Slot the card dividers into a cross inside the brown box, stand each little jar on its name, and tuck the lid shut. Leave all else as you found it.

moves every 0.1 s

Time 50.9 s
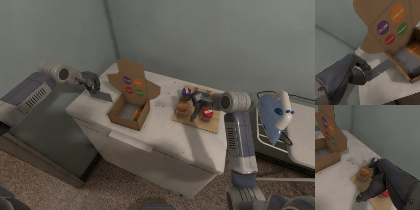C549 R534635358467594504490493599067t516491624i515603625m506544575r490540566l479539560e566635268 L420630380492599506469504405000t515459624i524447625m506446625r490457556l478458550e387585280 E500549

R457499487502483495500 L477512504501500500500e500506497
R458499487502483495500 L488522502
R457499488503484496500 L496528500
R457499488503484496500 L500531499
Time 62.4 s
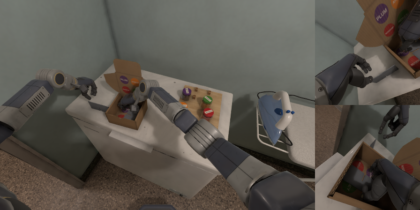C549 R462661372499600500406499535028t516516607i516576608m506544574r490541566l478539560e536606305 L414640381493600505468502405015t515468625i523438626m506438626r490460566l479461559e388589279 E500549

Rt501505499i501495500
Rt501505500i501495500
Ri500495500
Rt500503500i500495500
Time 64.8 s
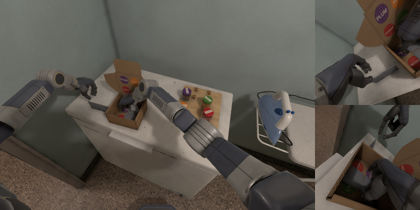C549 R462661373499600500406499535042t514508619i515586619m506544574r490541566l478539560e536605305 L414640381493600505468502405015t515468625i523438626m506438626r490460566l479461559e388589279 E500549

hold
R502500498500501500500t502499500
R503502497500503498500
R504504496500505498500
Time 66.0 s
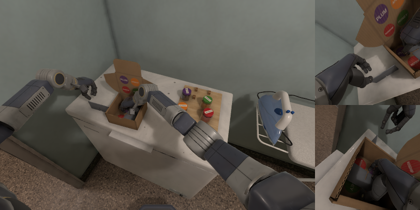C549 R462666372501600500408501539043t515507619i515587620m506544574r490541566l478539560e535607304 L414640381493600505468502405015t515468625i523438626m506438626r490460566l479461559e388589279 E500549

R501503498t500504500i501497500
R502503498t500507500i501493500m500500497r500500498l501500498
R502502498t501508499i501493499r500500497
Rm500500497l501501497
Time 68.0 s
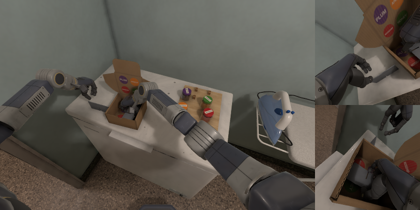C549 R463664372501600500408501539032t515514614i515579615m506545563r490543556l478542551e536607304 L414640381493600505468502405015t515468625i523438626m506438626r490460566l479461559e388589279 E500549

R501496498500499500500 L502494496501503499500
R500492499500497500500 L503489493503506497500
R498487500500495500500 L505483489504510494500
R498484499500494500500i501497499 L506479486505513492500
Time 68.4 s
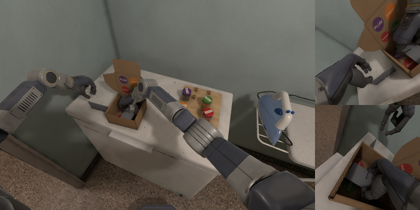C549 R462660372501600500406501534032t515515614i515579615m506545563r490543556l478542551e535605305 L416634378501600510458509410015t515468625i523438626m506438626r490460566l479461559e387590276 E500549

R498481499500494500500 L506476485507514492500
R499477499500496500500 L507476485507514492500
R500474499500498500500t500503499 L509478486506515491500
R501472499500499500500 L512481486506515491500t500502500i500498500m500498500e501507495
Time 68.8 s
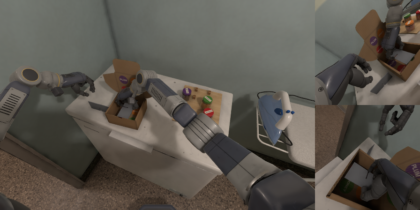C549 R461650373501600500404501529032t515514614i516579614m506545563r490543556l478542551e535601308 L420624373517597518441525423015t515468625i523438626m506438626r490460566l479461559e386595270 E500549

R502473498500499502500 L516487486506514491500
R504476497500500504500i500497499 L520492487506514491500
R508482494500500508500 L523495488506515492500
R511486491500500512500 L525496488506515492500
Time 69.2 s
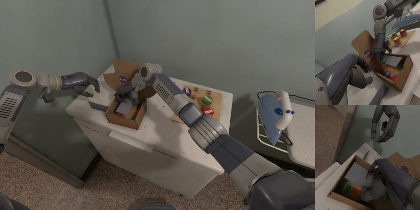C549 R463641371492600500405493529033t515514614i516579614m506545563r490543556l478542551e540603308 L429621368533592522430540440018t514470625i523437626m506436626r490460566l479461559e389600268 E500549

R513489490499500514500t500503499 L525497487506514491500
R513490490499500515500 L524497487507514491500
R513492490500500515500e518519486 L524497488507514492500e509509506
R513492490500500515500 L524497488506514492500e509506508
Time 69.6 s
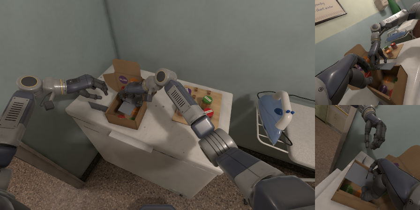C549 R467637367470595499409471529033t515514613i516579614m506545563r490543556l478542551e548613302 L440620363549584523426554461018t514470625i523436626m506436626r490460566l479461559e393606269 E500549

R513491490500500515500i500496499 L525497488506514492500e510507509
R513492490499500515500 L525497488506515492500
R513492490499500515500 L524497488506515492500
R513492490500500515500t500504499 L525497489506514492500
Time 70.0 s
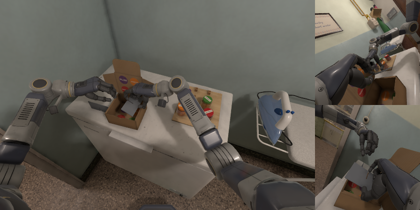C549 R472633363449586499418452530033t515514613i515579614m506545563r490543556l478542551e553621294 L451618358564575518427566484018t514470625i523436626m506436626r490460566l479461559e397610273 E500549

R512492490500500514500 L524497489506513492500
R511493491500500513500 L522498490505512492500
R509495493500500510500 L516498492504509494500
R506497496500500506500 L510498495502506497500
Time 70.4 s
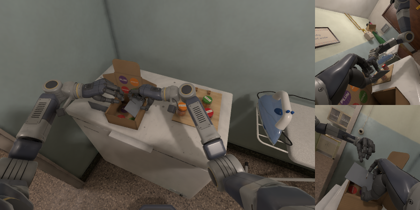C549 R475630360435576499427438530033t515514613i515579614m506545563r490543556l478542551e555627287 L459617355573567512433574500018t514470625i523436626m506436626r490460566l479461559e402612277 E500549

L505499497501503499500
R501499498
hold
L501499499
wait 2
R500499499
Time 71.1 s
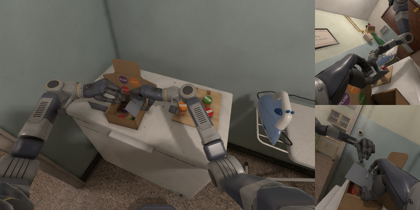C549 R475630360434575499428437530033t515514613i515579614m506545563r490543556l478542551e555627286 L460617355574567511433574501018t514470625i523436626m506436626r490460566l479461559e403612278 E500549

hold
R500500499
hold
hold
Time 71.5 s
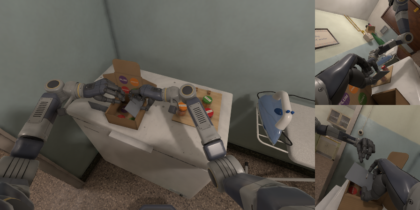C549 R475630360434575499428438530033t515514613i515579614m506545563r490543556l478542551e555627286 L460617355574567511433574501018t514470625i523436626m506436626r490460566l479461559e403612278 E500549

L503502498500500499500
Rt500505499i501495498 L506506498500501499500e502501502
Rt500506499i501494498 L509509498501501499500e503502502
L511511497501501498500e505504501
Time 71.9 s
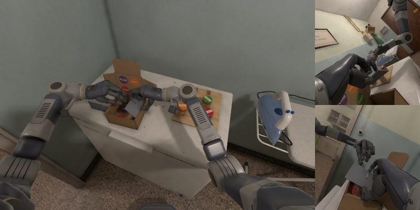C549 R475630360434575499428438530033t515514613i516579613m506545563r490543556l478542551e555627286 L462620354575565511434575502018t514470625i523436626m506436626r490460566l479461559e404613278 E500549

L512510496
L512509496
L510507496
L508505497
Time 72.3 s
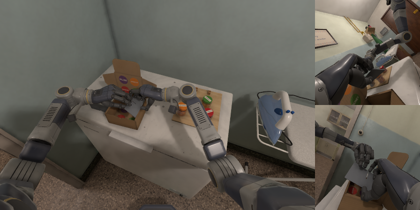C549 R475630360434575499428438530033t515514613i516579613m506545563r490543556l478542551e555627286 L467624353576564510435576503018t514470625i523436626m506436626r490460566l479461559e406615277 E500549

hold
R501499499 L502500498
Lt501494500i500505500m500505500
Li500506500m500506500
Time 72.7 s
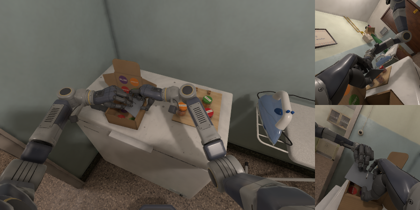C549 R475630360434575499428438530033t515514613i516579613m506545563r490543556l478542551e555627286 L468625353576564510435576503016t515469625i523437626m506437626r490460566l479461559e406616277 E500549

Lt500494500i500506500m500506500
Lt500495500i500506500m500506500
Lt500495500i500506500m500506500
Lt500495500i500506500m500506500
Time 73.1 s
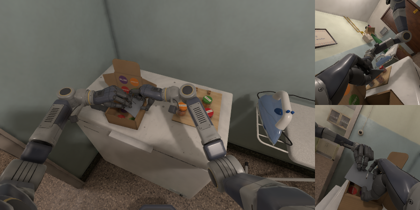C549 R475630360434575499428438530033t515514613i516579613m506545563r490543556l478542551e555627286 L468625353576564510435576503002t515462625i524445626m506445626r490460566l479461559e406616277 E500549

Rt500505499i501496499 Lt500497499i500502499m500502499
Rt500502500i500499500 L501500499t501493497i499503498m499503497r500500499l500500499
Rt500499501i500501501 Lt501488495i499504497m499504496r500500497l500500497
Rt500498503i499503504 Lt501488495m499505497
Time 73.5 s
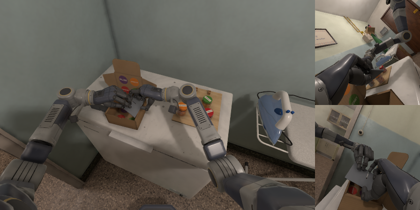C549 R475630360434575499428438530032t515514613i516579614m506545563r490543556l478542551e555627286 L468625353576564510435576503000t515460624i523447625m506446625r490460565l479461558e406616277 E500549

Rt500495506i499504506 Lt501489496i499505498r500500497l501499497
Rt500494509i500507511m500499503r500499502l500499502 Li499506498r500500497l501499498
Rt501494508i500506508m500499506r500499504l501498503 Ll501499498
Rt502495505i500505504r500497505l501498505 Lr500500497l500500498
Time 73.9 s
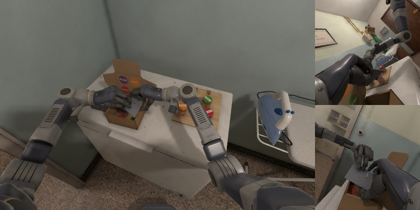C549 R475630360434575499428438530043t515507622i515588625m506544566r490542558l478541553e555627286 L468625353576564510435576503000t515460624i524447625m506446625r490460561l479460555e406616277 E500549

Rt503497502m500500506r500499506l500499504
Rt500498501m500500506r500500504 Lr500499497l500500498
Ri500501500r500501503l500500502
Rt498499500r500500502
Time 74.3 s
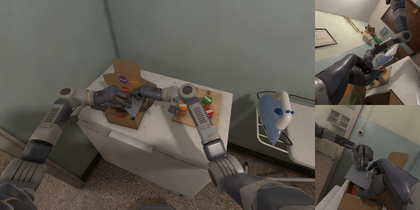C549 R475630360434575499428438530047t516504625i515590625m506544573r490541564l478540557e555627286 L468625353576564510435576503000t515460624i524447625m506446625r490459558l479460552e406616277 E500549

Rr500500502l501500502 Li498506498r500499498l500499499
hold
Rr500500501
Rl500500501 Lt501488495i498507497m500506497r500498499
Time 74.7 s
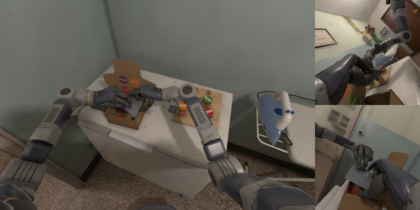C549 R475630360434575499428438530048t515504625i515590625m506544574r490541566l479539559e555627286 L468625353576564510435576503000t515460624i524447625m506446625r490458556l478459551e406616277 E500549

R504496499 Lt502485494i498508496m500508496
R507492499 Lt502484494
R512486498
R517483497 L500499499501500502500
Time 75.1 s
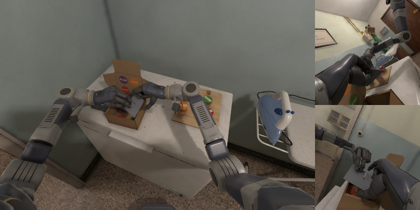C549 R479625360434575499428437530048t515504625i515590625m506544574r490541566l478539560e556627286 L468625353576565510435576503000t515460624i523447625m506446625r490457556l478459551e406616277 E500549

R520484494 L499500501503501505500
R521487490 L498500503504501508500
R520492485 L496501504506501512500
R518497483 L494501505507501514500
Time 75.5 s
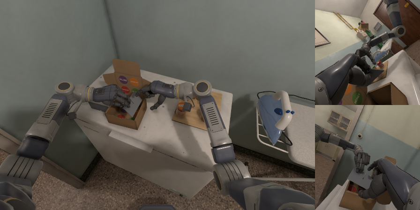C549 R488621356434575499428437530048t515504625i515590625m506544574r490541566l478539560e559629284 L466626355566574514425565509000t515460624i523447625m506446625r490457556l478459551e404613278 E500549

R513499486 L494501505508502515500
R509499490 L495501505508502516500e491483509
L495502506508501516500e491483508
L494502506508501515500e492485507
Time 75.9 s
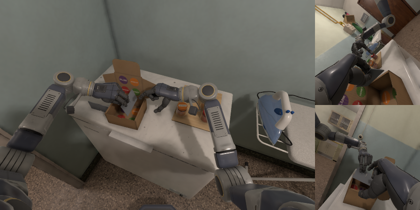C549 R491621353434575499428437530048t515504625i515590625m506544574r490541566l478539560e560631280 L462627359547586522412544517000t515460624i523447625m506446625r490457556l478459551e400606282 E500549

L494502505508502515500
L495502505508502515500
L495502505508502515500
L495503505508502515500
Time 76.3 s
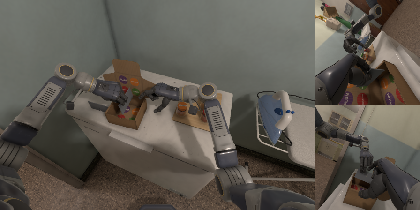C549 R491621353434575499428438530048t515504625i515590625m506544574r490541566l478539560e560630280 L458629362527591531405520524000t515460624i523447625m506446625r490457556l478459551e398601284 E500549

L496504505507501513500
L498505504505500510500
L499505502
L500503501501500502500
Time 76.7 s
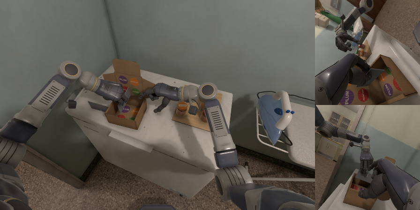C549 R491621353434575499428438530048t515504625i515590625m506544574r490541566l478539560e560630280 L457631364516592536404506525000t515460624i523447625m506446625r490457556l478459551e397598285 E500549

L501502500
L501500499
hold
hold
L500503499501501499500
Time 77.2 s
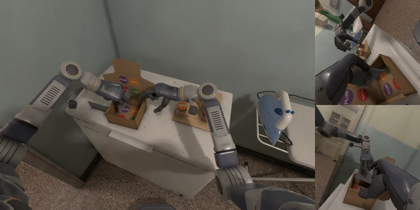C549 R491621353434575499428438530048t515504625i515590625m506544574r490541566l478539560e560630280 L457632364515592537403506526000t515460624i523447625m506446625r490457556l478459551e397598285 E500549

L500509499502501498500e501504497
L500518499502500498500e502508495
L501525498e505512495
L501529499501500500500e507514496
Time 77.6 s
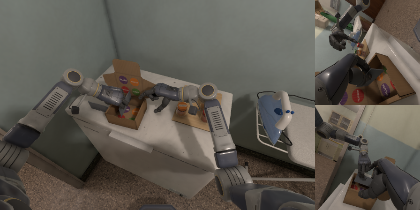C549 R491621353434575499428438530048t515504625i515590625m506544574r490541566l478539560e560630280 L457640364518591539404507526000t515460624i523447625m506446625r490457556l478459551e398602283 E500549

L501530499e507512497
L501527499e506510498
L500522499e506508499
L501516499e505506500
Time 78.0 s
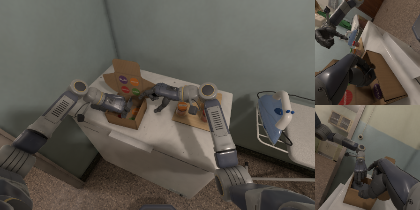C549 R491621353434575499428438530048t515504625i515590625m506544574r490541566l478539560e560630280 L457652364518590539404507527000t515460624i523447625m506446625r490457556l478459551e401607282 E500549

L501510499e504503501
L501506498
L500503499
hold
